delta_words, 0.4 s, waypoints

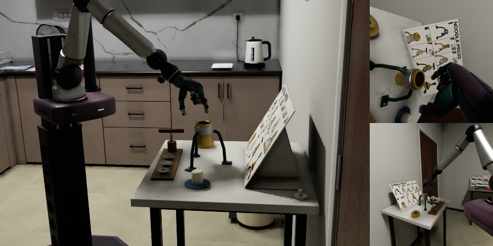R 26 424 1628, 14 84 -52, 97 0 26, 46, tips 15 5 125, 15 88 126, 6 44 75, -10 40 66, -21 39 60. Base. Camera 630, -1 28 96, 100 3 0

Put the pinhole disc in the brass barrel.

R left 85 down 34 near 31 tipaway 2 cw 3t500499500i500500500m500500500l500500500 B500500500
